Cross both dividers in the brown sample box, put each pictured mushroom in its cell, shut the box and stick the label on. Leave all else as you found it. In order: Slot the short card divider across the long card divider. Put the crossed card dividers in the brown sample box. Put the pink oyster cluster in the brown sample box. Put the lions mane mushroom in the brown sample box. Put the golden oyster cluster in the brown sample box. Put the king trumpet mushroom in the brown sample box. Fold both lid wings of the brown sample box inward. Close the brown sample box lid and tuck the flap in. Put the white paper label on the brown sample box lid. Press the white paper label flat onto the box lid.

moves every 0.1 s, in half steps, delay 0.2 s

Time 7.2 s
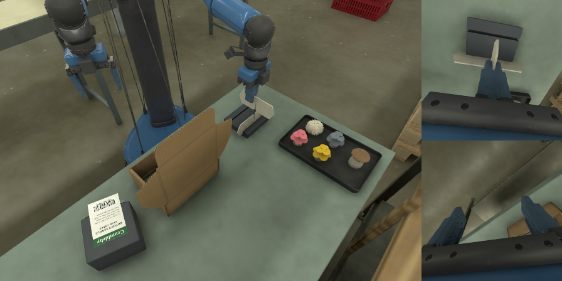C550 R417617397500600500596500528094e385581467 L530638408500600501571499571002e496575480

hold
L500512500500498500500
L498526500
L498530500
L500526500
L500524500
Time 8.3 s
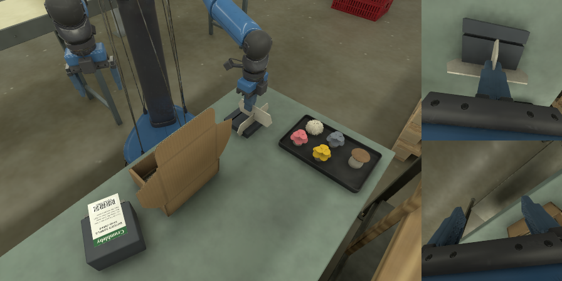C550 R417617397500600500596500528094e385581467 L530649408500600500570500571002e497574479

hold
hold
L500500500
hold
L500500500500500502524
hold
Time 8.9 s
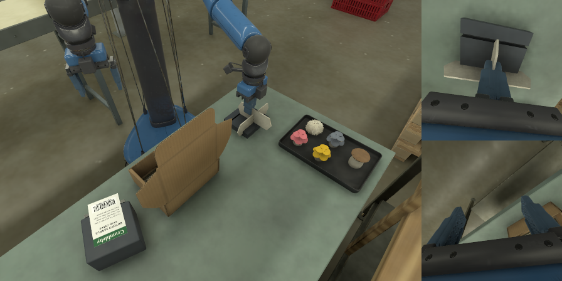C550 R417617397500600500596500528094e385581467 L530651408500600500570500571002e497574478

hold
hold
hold
L500498502
L500494502
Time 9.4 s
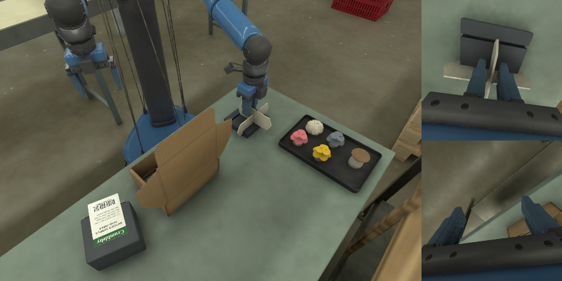C550 R417617397500600500596500528094e385581467 L530651408499600500570500571026e497574478

L500474500
L500454502500502500500
L501450510500510500500
L501458520500518500500
L502474527500528500500
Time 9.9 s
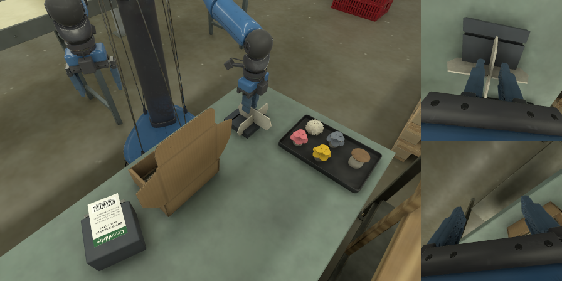C550 R417617397500600500596500528094e385581467 L530646408500600500571500571026e497574479

L504488531500534500500
L505492533500536500500
L503494533500536500500
L503494533500536500500
L503494535500536500500
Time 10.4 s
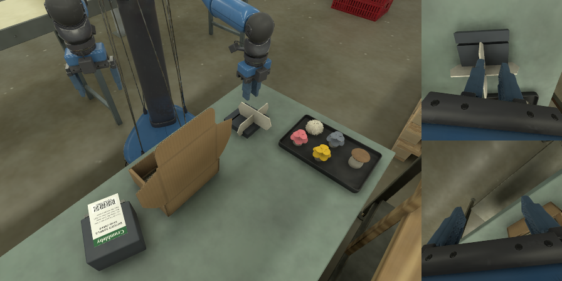C550 R417617397500600500596500528094e385581467 L531639415500600500587500549026e495577486

L503492535500534500500
L503492533500534500500
L503494533500536500500
L503494533500536500500
L503494535500536500500
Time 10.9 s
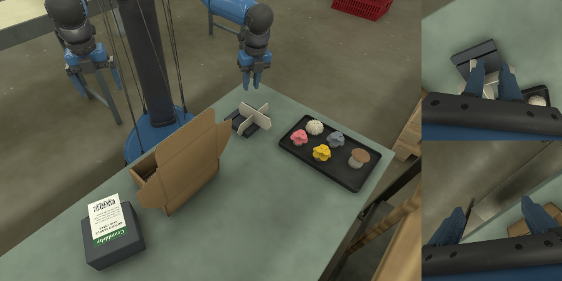C550 R417617397500600500596500528094e385581467 L532637424499600499598501517026e492580494

L503492533500536498500
L503492533500536498500
L503492533500536500500
L503494535502534500500
L503494533500534500500
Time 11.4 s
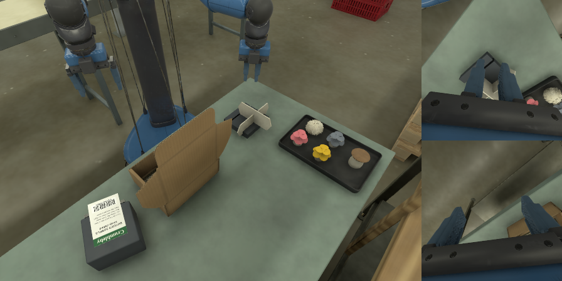C550 R417617397500600500596500528094e385581467 L533635433500600499598500482026e489582501

L503494533500536500500
L503492533500536500500
L503492535500536500500
L503492533500536500500
L503494533500534500500
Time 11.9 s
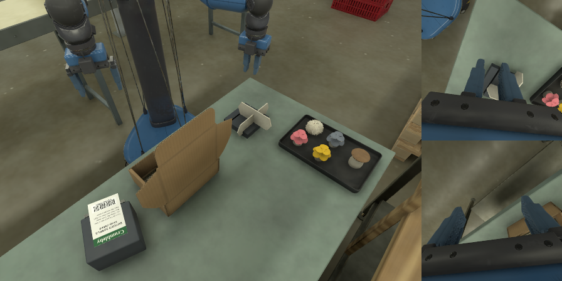C550 R417617397500600500596500528094e385581467 L534633443499600499587500450026e486583507

L502494531500534500500
L502494527502528498500
L501496518502518498500
L501498508500510500500
hold
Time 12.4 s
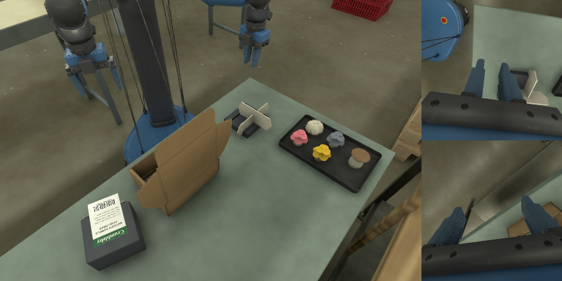C550 R417617398500600500596500528094e385581467 L534632451500600500567500426026e483583512

hold
hold
B503499501
B508497502
B513495504
L501500496 B518493505
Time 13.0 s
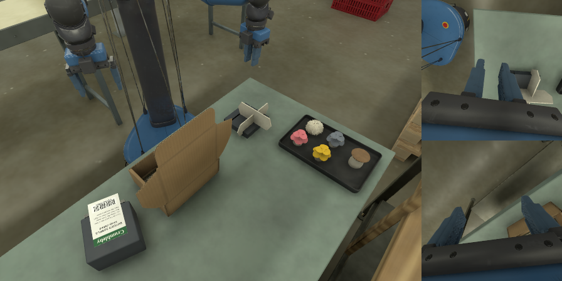C550 R417617397500600500596500528094e385581465 L535631452500600500564500423026e483583511

B524491506
B528489507
B531488509
B533488510
B535487510
